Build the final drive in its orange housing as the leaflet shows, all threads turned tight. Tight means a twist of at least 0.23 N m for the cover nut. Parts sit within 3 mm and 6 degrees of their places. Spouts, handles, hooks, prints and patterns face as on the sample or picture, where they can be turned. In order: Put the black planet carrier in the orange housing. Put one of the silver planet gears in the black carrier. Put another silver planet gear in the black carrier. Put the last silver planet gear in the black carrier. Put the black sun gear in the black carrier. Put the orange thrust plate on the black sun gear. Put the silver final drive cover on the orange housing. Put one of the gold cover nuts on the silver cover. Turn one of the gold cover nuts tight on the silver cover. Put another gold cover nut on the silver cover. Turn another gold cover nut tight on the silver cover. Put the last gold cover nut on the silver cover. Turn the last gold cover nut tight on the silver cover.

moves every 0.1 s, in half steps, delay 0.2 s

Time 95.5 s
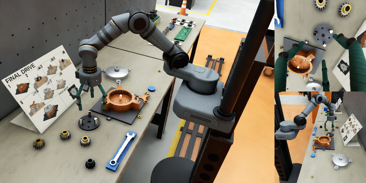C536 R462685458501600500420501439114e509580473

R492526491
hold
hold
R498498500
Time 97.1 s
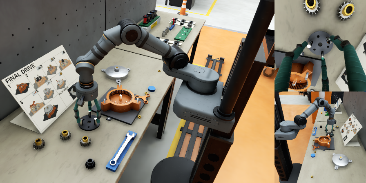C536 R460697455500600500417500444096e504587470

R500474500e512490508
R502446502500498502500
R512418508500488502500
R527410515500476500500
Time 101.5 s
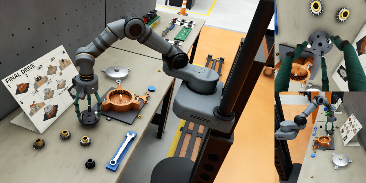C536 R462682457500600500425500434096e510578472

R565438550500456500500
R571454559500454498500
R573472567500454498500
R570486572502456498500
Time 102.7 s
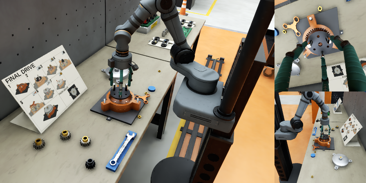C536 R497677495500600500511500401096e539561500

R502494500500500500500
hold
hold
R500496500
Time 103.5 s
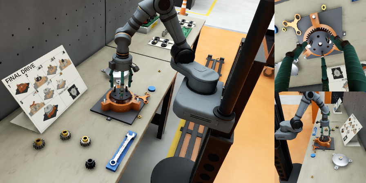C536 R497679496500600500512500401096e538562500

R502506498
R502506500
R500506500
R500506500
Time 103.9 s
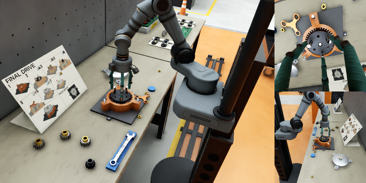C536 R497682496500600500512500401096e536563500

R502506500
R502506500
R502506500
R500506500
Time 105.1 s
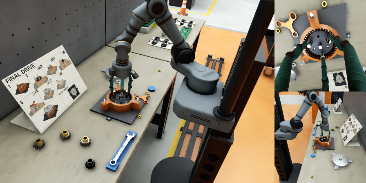C536 R497689496500600500512500401096e531567499

hold
hold
R500502500500500500510
R500500500
hold
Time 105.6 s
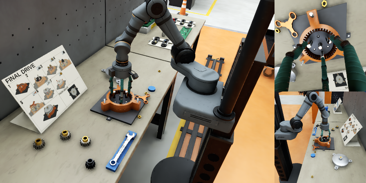C536 R497689496500600500512500401096e531567499

hold
hold
hold
hold
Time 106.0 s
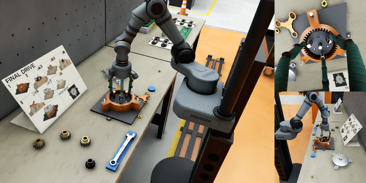C536 R497689496500600500512500401106e531567499

R500474498
R496448489500500500460
R481448459500500500460
R465464427500500500460
R455480409502500500460e478510449
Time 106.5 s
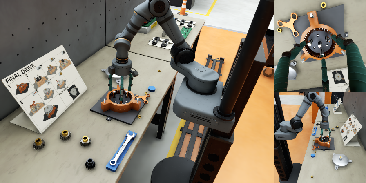C536 R496682494500600500512500401105e535563497

R454492403502500500460
R456500405500500500460
R454504405498500500466
R452508406498500500500
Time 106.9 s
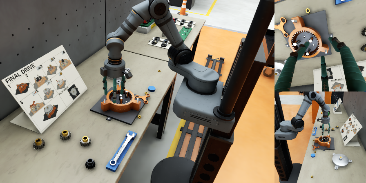C536 R487678474500600501512501401074e528566485

R455510407
R455512407
R455516407
R455520407
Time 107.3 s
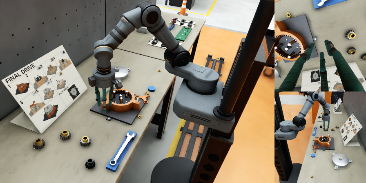C536 R477680454501600500512500401044e519573471

R455524407
R456530411
R459536418
R469540439
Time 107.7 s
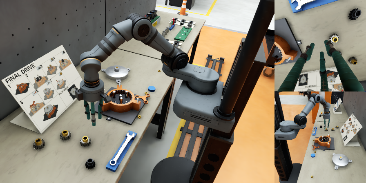C536 R467685433501600500512500401044e509583456

R482538463
R491522486
hold
hold
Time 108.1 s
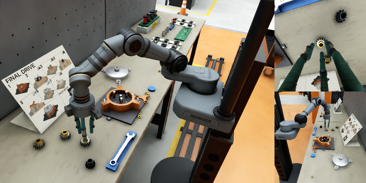C536 R461693421501600501512501401044e505591447

hold
R500508502
R499518504
R499526504
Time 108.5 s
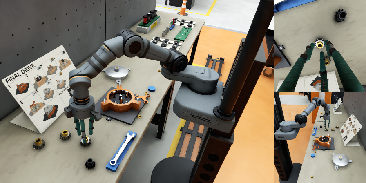C536 R461693422500600500512500401044e505591448

R500526500500500500475
R500518500
R500506498
hold
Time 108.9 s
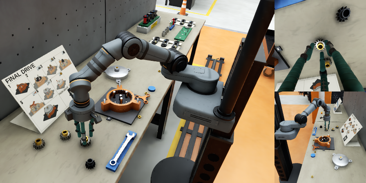C536 R461699422500600500512500401042e504594447

hold
hold
hold
hold
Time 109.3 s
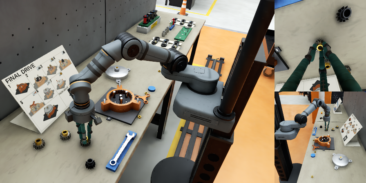C536 R461699422500600500512500401026e504594447

R504474507
R510448518
R525436542
R542438567
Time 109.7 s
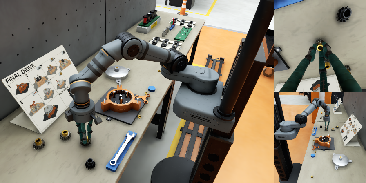C536 R461695423500600500512500401025e506589450

R549446582
R550454588500498498500
R553460589
R555464589502498498500
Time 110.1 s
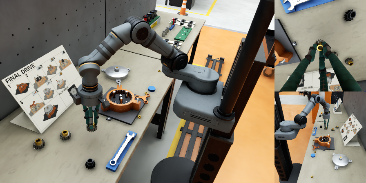C536 R470683438499600500512500401025e516575464

R555470591502498498500
R553474593
R553478593502498498500
R555482593
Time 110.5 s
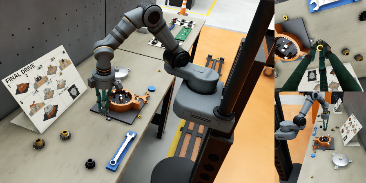C536 R482676457499600500514500401025e527566479

R555490593500498498500e552482565
R553498589500498498500
R542512569
R525522542
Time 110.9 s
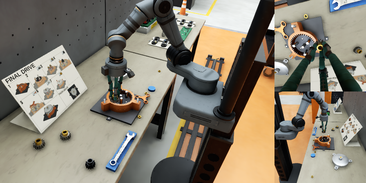C536 R494673478499600500515500401025e539561492

R510518518
hold
hold
hold
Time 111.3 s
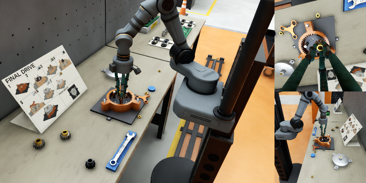C536 R499676486500600500516500401025e540561495

R500502500500498500500
R500506500500492500500
R500508500500492500500
R500508500
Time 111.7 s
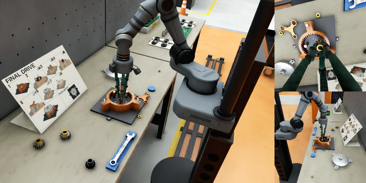C536 R499677486500600500517500401025e539561495

R500508500
R502510500
R502510500
R500510500
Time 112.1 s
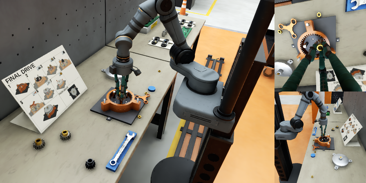C536 R498679486500600500520500402025e538562495

R500510500
R500510500
R500510500
R502510500
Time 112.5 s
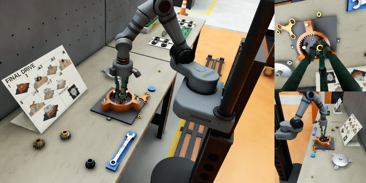C536 R499682486500600500520500402025e536563494

R500508500
R500508500
R500510500
R500510500
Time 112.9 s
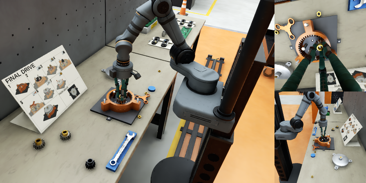C536 R499684486500600500520500402025e535564494

R500510500
R500510500
R500510500
R500510500
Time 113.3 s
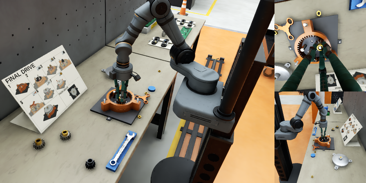C536 R499687486500600500520500402025e533566494

R500508500
R500506500
hold
hold
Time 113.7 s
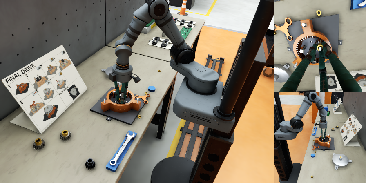C536 R499689486500600500520500402025e531567493

R500500500500500500510
R500500500500500500507
hold
hold
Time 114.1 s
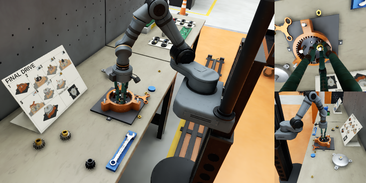C536 R499689486500600500520500402033e531567493

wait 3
R500472500
R497444496500500500511
R473438475
R445450448
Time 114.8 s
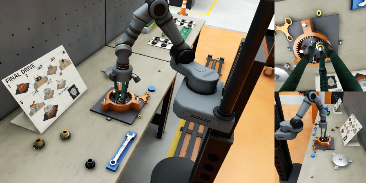C536 R498685486500600500520500402033e535564494

R425470431
R418488425
R416498425
R416504425
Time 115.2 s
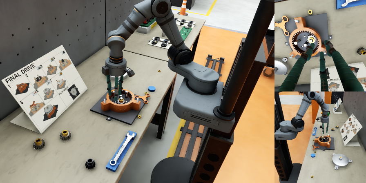C536 R486675474500600500520500402043e528565486

R418508425
R418512425
R416516425
R418518427
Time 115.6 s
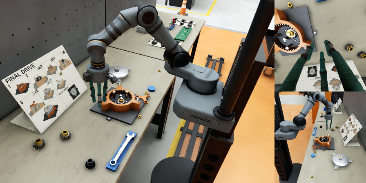C536 R468676458501600500520500402043e514575473

R418524427
R418530427
R420540428
R426546435
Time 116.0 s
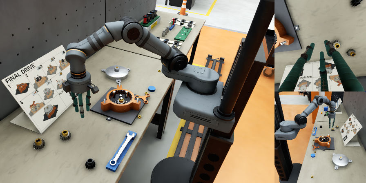C536 R450681442501600500520500402043e500590459

R446550456
R469546476
R484526491
hold
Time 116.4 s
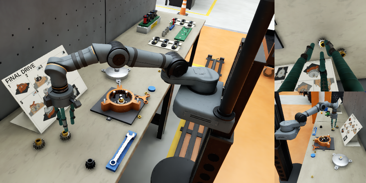C536 R437691430501600500520500402043e491610448

hold
hold
R500508500
R500518500
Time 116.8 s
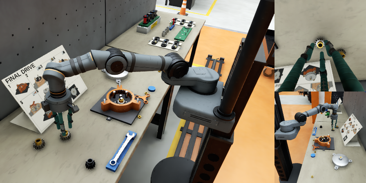C536 R436693430500600500520500402043e491611447

R500526500
R500526500500500500476
R500518500
hold
